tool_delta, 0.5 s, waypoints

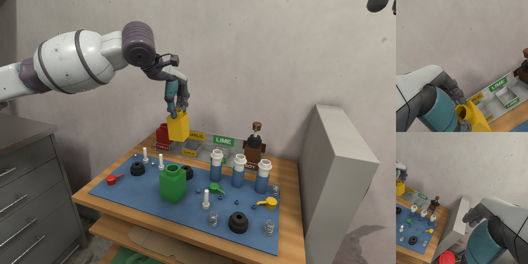R 174 -37 209, 0 100 0, 46 0 89, 119, tips 21 -14 152, 30 130 154, 6 130 155. L -63 254 683, 9 100 4, -40 7 -91, 32, tips 21 -31 153, 30 -83 154, 6 -84 154. Camera 472, 1 44 90, 100 -2 0

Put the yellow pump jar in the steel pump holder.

R500500500500500500500t500500500i500500500 L509429566504503502486t502480495i499513496m500507498
